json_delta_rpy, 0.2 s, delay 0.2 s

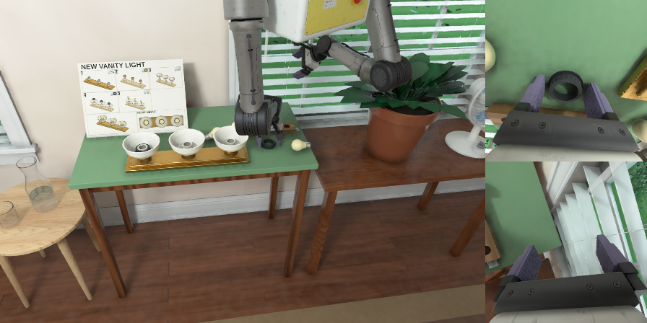R 268 -258 230, 72 19 -67, 64 -56 53, 94. L 131 15 19, 1 0 -100, 51 86 0, 67. Base. Camera -715 850 874, 60 -50 -63, -63 -78 2

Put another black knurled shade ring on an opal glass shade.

{"left": {"grip": 0.45}}
